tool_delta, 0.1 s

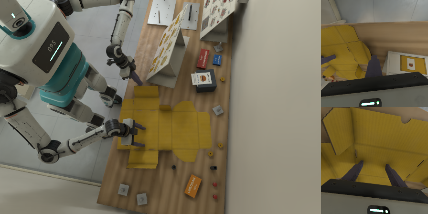R -138 1016 183, 41 91 -1, 1 0 100, 86. L -159 958 496, 37 91 -21, 8 19 98, 0. Base. Camera 1815, -3 94 34, 100 4 0

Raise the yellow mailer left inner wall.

R507502513500502500501 L503472519511500500501 B500500500
